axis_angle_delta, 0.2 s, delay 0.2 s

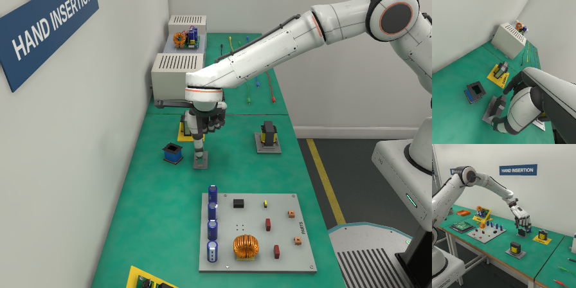R 717 -180 72, 0 1 -100, -11 -99 -1, 49, tips 21 18 177, 22 115 178, 9 62 105, -14 57 93, -30 55 85. Camera 767 660 690, -9 -80 -60, -99 11 1

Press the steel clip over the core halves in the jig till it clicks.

position: -0.1 0.0 -1.0; rotation: -0.17 -0.96 -0.21 0.1; gripper: 5.0; thumb: 0.0 -0.1 0.0; index: 0.0 0.1 0.0; middle: 0.0 0.0 0.1; ring: 0.0 0.0 0.1; little: 0.0 0.0 0.1
